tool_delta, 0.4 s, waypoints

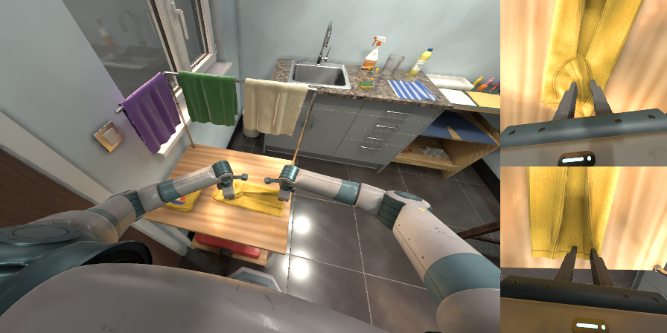R 166 792 419, 4 98 18, 23 -19 95, 30. L -100 784 423, 3 99 15, 21 14 -97, 30. Base. Head 14 52. Camera 1618, 0 79 61, 100 0 0

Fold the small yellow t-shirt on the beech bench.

R500464488521500500500 L502537492485493500500 B500500500 E501500
